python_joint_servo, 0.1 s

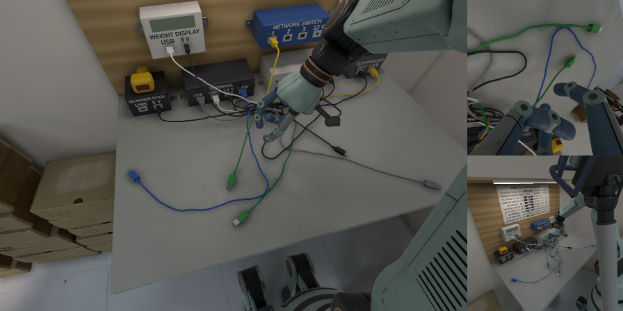R joints 15 1 111 33 70 -125, 372 22 960, -2 48 -88, -7 87 48, 33, tips 0 28 102, 20 11 147, -20 11 147. Torso joints 133. Base. Head -15 56. Camera 55 192 1371, 54 -14 -83, -26 -97 0
arm.servo_j([0.267, 0.012, 1.939, 0.571, 1.221, -2.176])
arm.gripper.move(0.033)
arm.move_thumb(0.000, 0.028, 0.102)
arm.move_index(0.020, 0.011, 0.147)
arm.move_middle(-0.020, 0.011, 0.147)
torso.move(0.133)
base.move(0.000, 0.000, 0.000)
head.move(-0.259, 0.976)

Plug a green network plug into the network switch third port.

arm.servo_j([0.156, 0.034, 1.929, 0.478, 1.224, -2.270])
arm.move_index(0.021, 0.011, 0.147)
